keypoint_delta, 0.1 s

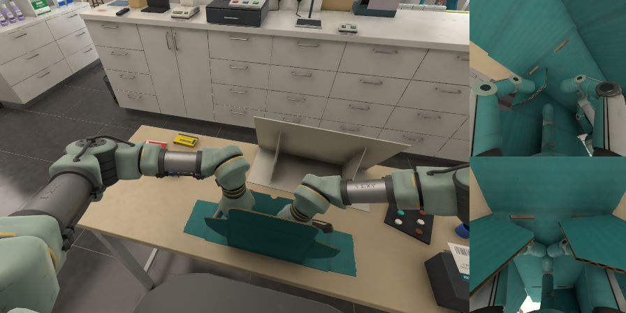R 144 670 316, -17 98 4, -69 -9 -72, 5, tips 0 -11 128, 7 4 128, -11 6 131. L 19 616 320, 14 98 -13, 47 5 88, 44, tips 0 30 133, 26 -15 132, -26 -15 133. Base. Camera 669, 0 71 70, 100 0 0

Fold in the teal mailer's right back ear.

R500507498505502504494500493t500496505i505503505m498501502 L517500493503499474503492485t500500501i499501499m500500500 B500500500
